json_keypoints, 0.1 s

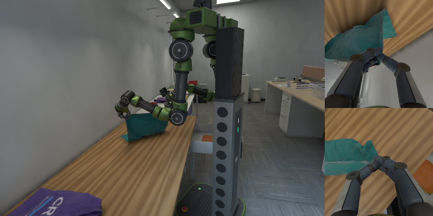R 394 -68 1003, 48 -22 -85, -42 -91 0, 0, tips 0 -5 145, 12 -2 146, -12 4 147. L 547 270 1000, 33 -51 -79, 81 58 -3, 0, tips 0 2 144, 12 0 146, -12 -4 147. Base. Camera -444 1118 1411, 58 -77 -27, -80 -59 -6
{"right": {"points": [335.9, -41.0, 1104.6, 398.3, -58.7, 1003.1, 389.8, -76.8, 1003.1], "thumb": [0.0, -5.0, 144.6], "index": [11.5, -1.8, 145.6], "middle": [-11.5, 3.7, 147.3]}, "left": {"points": [507.3, 331.6, 1095.4, 555.6, 276.1, 1000.1, 539.3, 264.5, 1000.7], "thumb": [0.0, 2.0, 144.2], "index": [11.5, 0.0, 146.1], "middle": [-11.5, -4.0, 146.9]}, "base": [0.0, 0.0, 0.000]}

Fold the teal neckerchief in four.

{"right": {"points": [314.6, -32.1, 1078.6, 372.9, -47.5, 974.4, 364.7, -65.8, 974.4], "thumb": [0.0, 17.5, 130.7], "index": [11.5, -17.5, 136.0], "middle": [-11.5, -17.2, 135.9]}, "left": {"points": [482.7, 341.9, 1068.3, 530.0, 288.5, 971.3, 513.8, 276.9, 971.8], "thumb": [0.0, -19.3, 131.1], "index": [11.5, 17.5, 136.0], "middle": [-11.5, 15.2, 136.5]}, "base": [-0.1, 0.0, 0.000]}
